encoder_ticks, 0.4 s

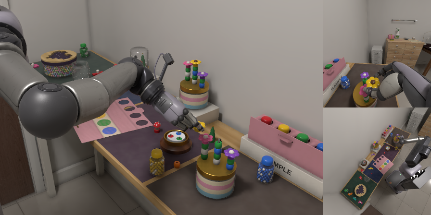R joints 87 78 83 131 27 96 -17, 482 -316 189, 72 -3 -69, -4 -100 0, 19, tips 13 18 104, 13 61 105, 5 38 52, -9 36 47. Torso joints 799. Base. Camera 151 -949 609, 31 82 -47, 94 -35 1
3033,2938,2990,3538,2359,3135,1854,19,13,18,104,13,61,105,5,38,52,-9,36,47,799,0,0,2048

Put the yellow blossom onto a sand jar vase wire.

3035,2945,2982,3480,2352,3094,1845,4,14,34,100,15,44,101,5,38,52,-9,36,47,799,0,0,2048
